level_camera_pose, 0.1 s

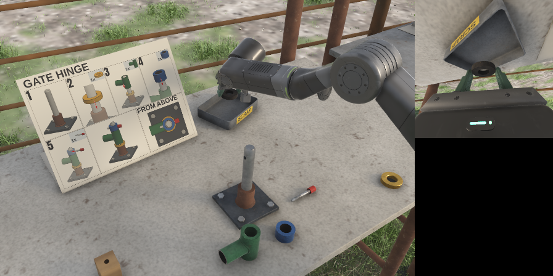R 69 661 1071, -16 82 55, -96 0 -29, 52. Camera 742, 0 62 78, 100 0 0
R517665518484582555404500471052

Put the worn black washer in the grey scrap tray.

R518671516483582555404500471042
